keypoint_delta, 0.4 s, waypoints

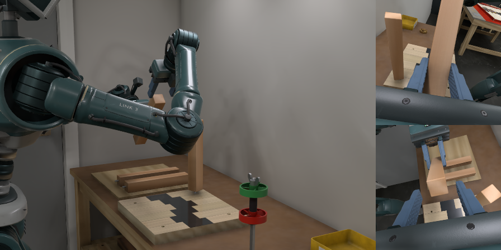R -75 198 1478, -32 71 62, 89 0 46, 58. L -132 304 1582, 45 27 -85, -89 -1 -47, 34. Base. Camera 549, 0 20 98, 100 0 0

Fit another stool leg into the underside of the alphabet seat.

R477554544496499498495501500 L500500500529499516471498485 B500500500
